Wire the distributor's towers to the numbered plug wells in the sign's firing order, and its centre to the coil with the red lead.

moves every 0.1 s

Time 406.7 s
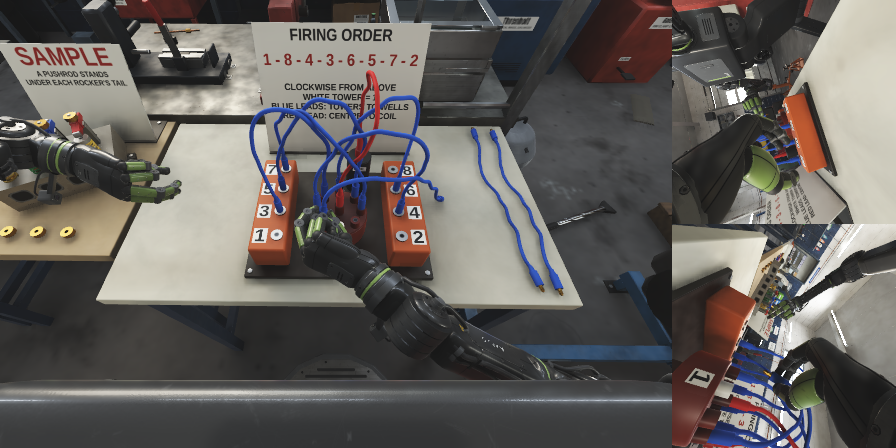C557 R494597316491510599402484493008t516536624i524559625m506559625r490543556l478541551e588622248 L415609344567550555436500577040t515481625i524426625m506426626r490460566l478460559e374554270 E500557

R494488511500517493500
R496492510499516493500t504542474
R498495509498514494500
R500499506498512494500
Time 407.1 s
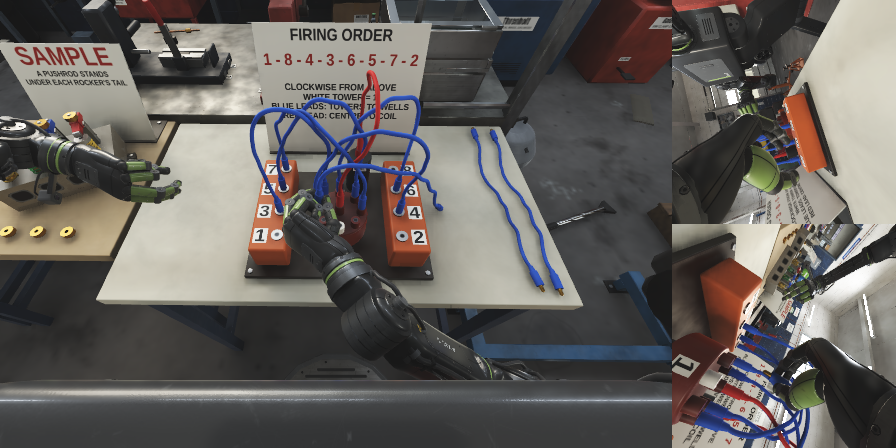C557 R493593321516511598402494516008t516536624i524559625m506559625r490543556l478541551e568628250 L415609344567550555436500577040t515481625i524426625m506426626r490460566l478460559e374554270 E500557

R501501504498510495500
R501501502498506497500
R501500501
hold
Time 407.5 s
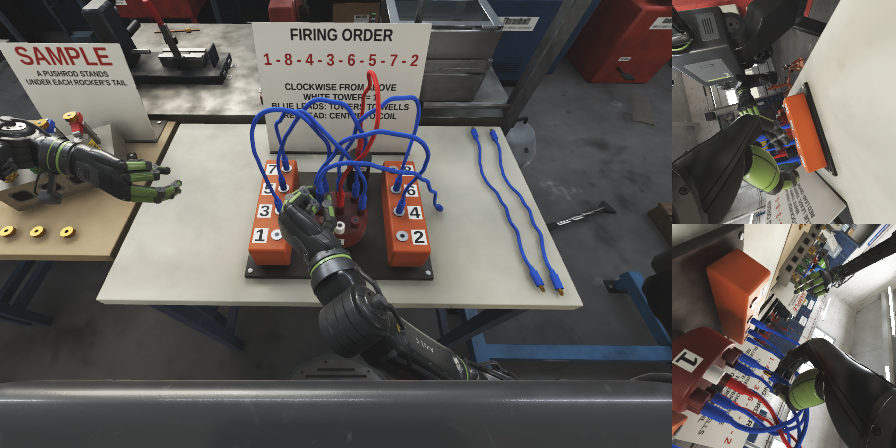C557 R493594323526513596403500526008t516536624i524559625m506559625r490543556l478541551e561629249 L415608345567550555436500577040t515481625i524426625m506426626r490460566l478460559e374554270 E500557

hold
hold
hold
R502508499501500500500
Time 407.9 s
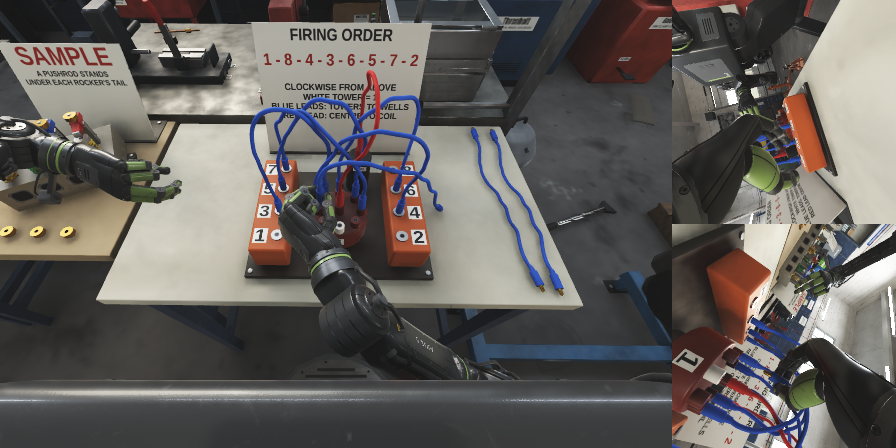C557 R493594323526512596403499526008t516536624i524559625m506559625r490543556l478541551e561629249 L415608344567550555436500577040t515481625i524426625m506426626r490460566l478460559e374554270 E500557

R503517499
R503519499
R503516500
R502509500
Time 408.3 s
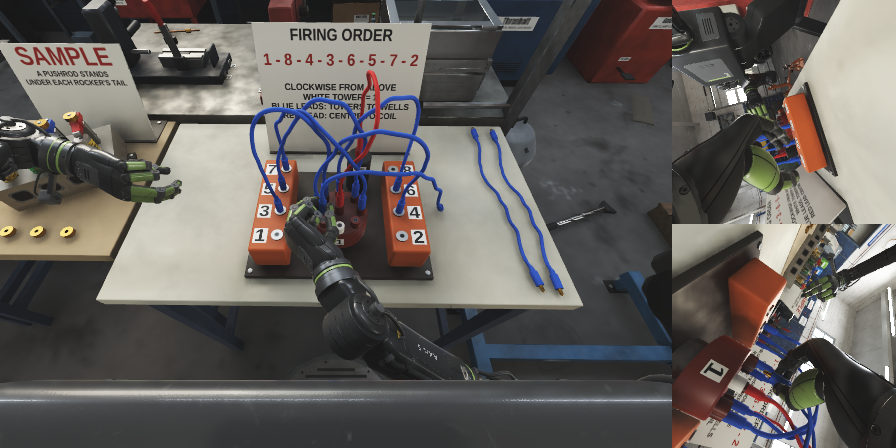C557 R494602323526512596403499526008t516536624i524559625m506559625r490543556l478541551e566629246 L415608345567550555436500577040t515481625i524426625m506426626r490460566l478460559e374554270 E500557

hold
hold
hold
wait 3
R502499499
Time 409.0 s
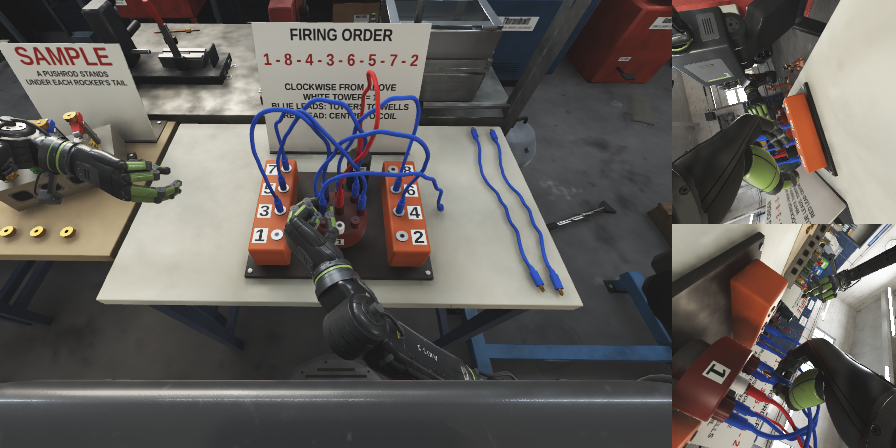C557 R494602323526512596403499526008t516536624i524559625m506559625r490543556l478541551e566629245 L415608345567550555436500577040t515481625i524426625m506426626r490460566l478460559e374554270 E500557

hold
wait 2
Rt503542475m499479489
R501499499500500501500
R501501499
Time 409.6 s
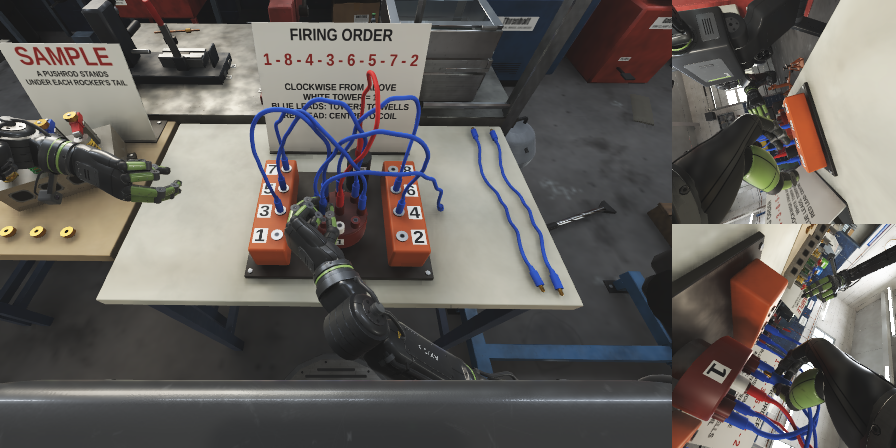C557 R494602323526512596403499526008t514536624i523559625m504559625r490543556l478541551e567629245 L415608345567550555436500577040t515481625i524426625m506426626r490460566l478460559e374554270 E500557

R501503499
R501506499
R501507499
R502506499
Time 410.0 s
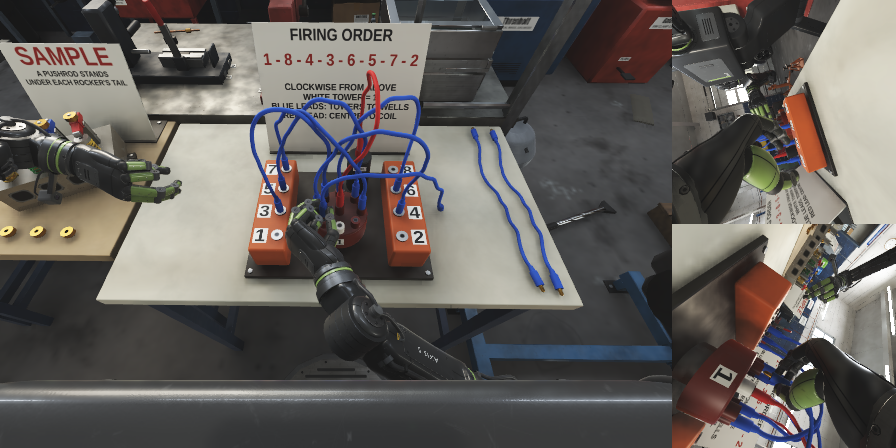C557 R494605323526512596403498526008t514536624i523559625m504559625r490543556l478541551e567629244 L415608345567550555436500577040t515481625i524426625m506426626r490460566l478460559e374554270 E500557

R502506498
R503507498
R503507498
R503507499
